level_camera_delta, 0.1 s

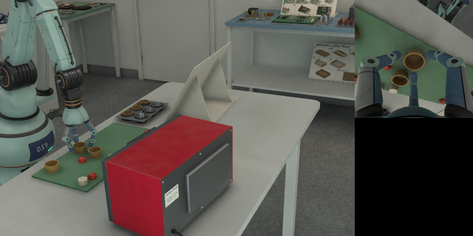R -397 727 1491, 0 100 0, 53 0 85, 63, tips 0 -39 146, 34 20 146, -34 19 146. Base. Camera 1520, -2 40 92, 100 5 0

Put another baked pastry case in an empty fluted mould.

R500503500500500500501t500500500i500500500m500500500 B500500500
